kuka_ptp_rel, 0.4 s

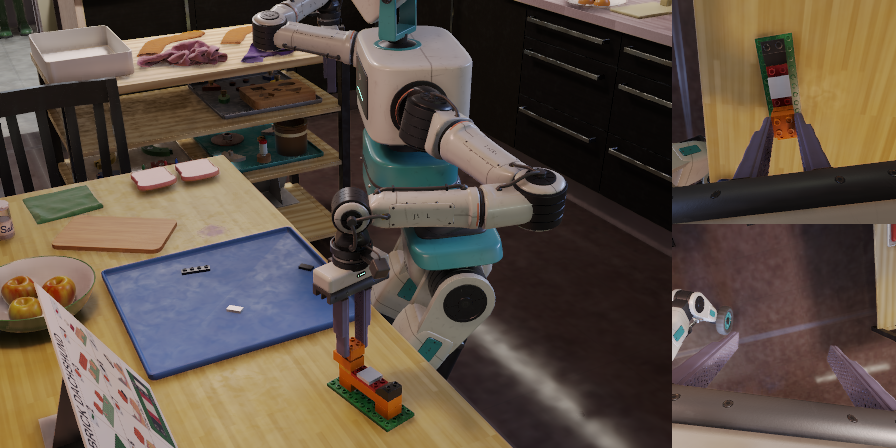R joints 96 18 77 108 -99 -98 -128, 170 -603 977, 0 0 -100, 0 -100 0, 128. L joints 103 119 -105 122 83 -90 -51, 223 520 855, 0 0 -100, 83 56 0, 30. Torso joints 327. Base. Camera 336 1656 1682, -7 -88 -46, -100 9 -2

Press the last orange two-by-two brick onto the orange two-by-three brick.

R: PTP_REL {A1 -0.05, A2 -0.06, A3 0.06, A4 0.06, A5 0.04, A6 0.05, A7 0.02}
L: PTP_REL {A1 -0.13, A2 -0.06, A3 0.31, A4 -0.12, A5 0.18, A6 -0.13, A7 -0.09}
L: GRIP(0.0)
